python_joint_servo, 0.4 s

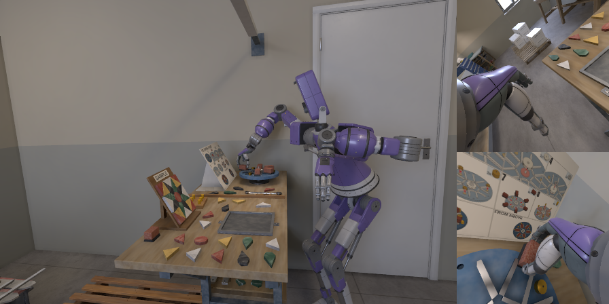R joints 31 122 -30 125 60 -55 109, 385 -494 97, 0 0 -100, 50 -87 0, 53, tips 15 11 125, 23 80 125, 6 80 125, -10 43 56. L joints 132 91 -94 129 59 -95 84, 415 423 158, 0 0 -100, -64 -77 0, 96, tips 15 12 123, 21 -106 124, 4 -106 125, -13 -107 122. Torso joints 397. Base. Camera 1043 1265 480, -30 -94 -15, -95 31 -5
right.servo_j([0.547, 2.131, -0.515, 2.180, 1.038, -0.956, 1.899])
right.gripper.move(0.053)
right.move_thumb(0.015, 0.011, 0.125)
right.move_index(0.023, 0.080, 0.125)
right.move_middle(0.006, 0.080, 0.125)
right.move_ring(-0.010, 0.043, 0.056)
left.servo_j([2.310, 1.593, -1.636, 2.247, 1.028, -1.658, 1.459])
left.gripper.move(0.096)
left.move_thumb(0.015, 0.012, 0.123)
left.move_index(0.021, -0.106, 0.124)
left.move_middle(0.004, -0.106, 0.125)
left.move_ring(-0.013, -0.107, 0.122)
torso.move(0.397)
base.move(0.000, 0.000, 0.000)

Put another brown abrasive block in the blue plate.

right.servo_j([0.560, 2.137, -0.520, 2.224, 1.024, -0.977, 1.933])
right.gripper.move(0.039)
right.move_thumb(0.016, 0.034, 0.121)
right.move_index(0.022, 0.067, 0.123)
right.move_middle(0.006, 0.069, 0.123)
